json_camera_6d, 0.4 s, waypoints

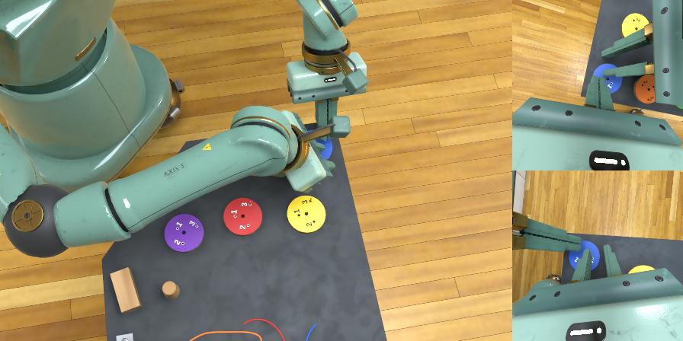R 104 -20 894, 48 8 87, 44 84 -32, 23. L 112 -65 902, 8 77 63, -98 17 -8, 1. Camera 849, 1 -36 -93
{"right": {"position": [0.104, -0.020, 0.894], "rotation": [0.759, -0.535, -0.372, 0.437, 0.841, -0.319], "gripper": 0.023}, "left": {"position": [0.112, -0.065, 0.902], "rotation": [0.165, 0.617, -0.770, -0.983, 0.166, -0.078], "gripper": 0.001}}

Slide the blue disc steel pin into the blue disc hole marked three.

{"right": {"position": [0.104, -0.019, 0.896], "rotation": [0.753, -0.543, -0.371, 0.449, 0.837, -0.313], "gripper": 0.024}, "left": {"position": [0.112, -0.062, 0.909], "rotation": [0.163, 0.618, -0.769, -0.983, 0.168, -0.073], "gripper": 0.000}}
